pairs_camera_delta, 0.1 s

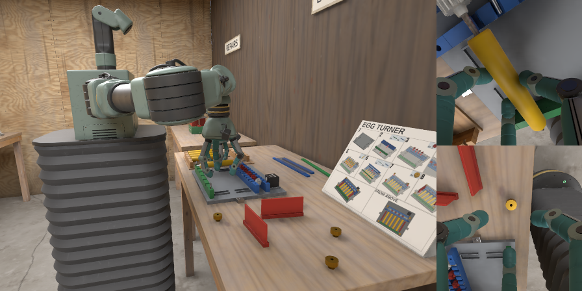R 5 68 760, 2 98 21, -95 -4 32, 55, tips 0 -36 147, 31 18 147, -31 18 146. L 1 73 1217, 3 98 21, 24 19 -95, 37, tips 0 21 147, 25 -16 147, -24 -16 147. Base. Camera 387, -2 -98 -21

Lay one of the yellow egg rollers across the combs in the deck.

R: position x=+0 y=+0 z=+0 thumb thumb_x=+0 thumb_y=+0 thumb_z=+0 index index_x=+0 index_y=+0 index_z=+0 middle middle_x=+0 middle_y=+0 middle_z=+0 | L: position x=+1 y=+3 z=+0 grip=-15 thumb thumb_x=+0 thumb_y=-12 thumb_z=-5 index index_x=-4 index_y=+7 index_z=-2 middle middle_x=+4 middle_y=+7 middle_z=-2 | base forward=+0 left=+0 turn_left=+0.0
